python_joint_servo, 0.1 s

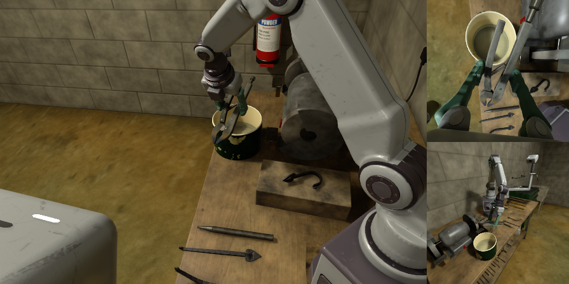R joints -8 40 94 -31 44 -89, 480 -15 213, 14 -34 -93, -88 -48 4, 49. Camera -63 363 698, 64 -37 -68, -55 -83 -6
arm.servo_j([-0.133, 0.692, 1.646, -0.539, 0.775, -1.561])
arm.gripper.move(0.049)

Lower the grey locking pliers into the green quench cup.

arm.servo_j([-0.126, 0.748, 1.521, -0.609, 0.903, -1.420])
arm.gripper.move(0.039)
